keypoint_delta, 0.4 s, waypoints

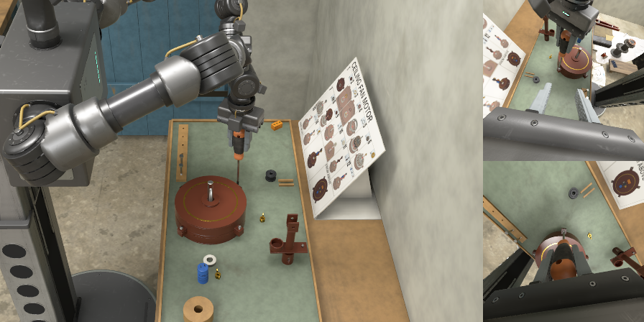R 33 1077 1210, 0 100 0, 92 0 -39, 33. L 8 1005 1393, 3 71 -71, -100 0 -5, 46. Base. Camera 1294, 2 69 73, 100 -4 0

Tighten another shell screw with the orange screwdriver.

R501500500530500468468500531 L500500500 B500500500
